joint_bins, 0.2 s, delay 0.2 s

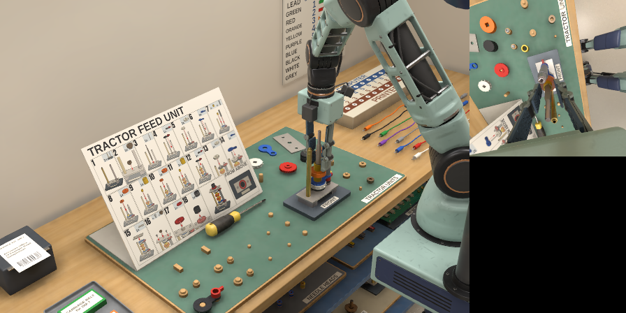R joints -35 28 -56 121 33 47 49, 421 -80 938, 0 0 -100, -100 0 0, 33. Torso joints 353. Base. Camera -379 981 1748, 62 -60 -52, -71 -70 -4

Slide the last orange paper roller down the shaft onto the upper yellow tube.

122 122 121 126 120 134 134 61 128 128 128 128
